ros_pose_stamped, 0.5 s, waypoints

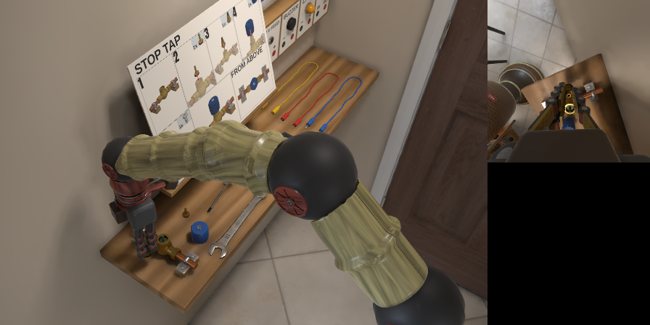R 621 -142 74, -1 0 -100, 83 -56 0, 13. Camera 206 371 1040, 23 -63 -74, -93 -37 3
pose: {position: {x: 0.6208, y: -0.1420, z: 0.0736}, orientation: {x: -0.883, y: -0.468, z: 0.004, w: 0.000}}
gripper: {position: 0.0132}

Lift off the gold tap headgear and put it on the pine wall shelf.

pose: {position: {x: 0.6199, y: -0.1422, z: 0.0395}, orientation: {x: -0.881, y: -0.472, z: 0.000, w: -0.001}}
gripper: {position: 0.0099}
